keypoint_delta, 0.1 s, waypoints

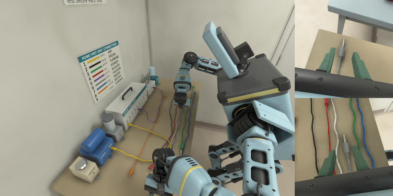R 218 665 849, 22 77 60, 94 0 -33, 38. L -24 666 191, -22 76 -62, -94 1 34, 39. Base. Camera 729, -5 56 83, 100 9 0

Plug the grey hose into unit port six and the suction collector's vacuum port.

R509522514512500495486500504 L498521488513500495485500505 B500500500
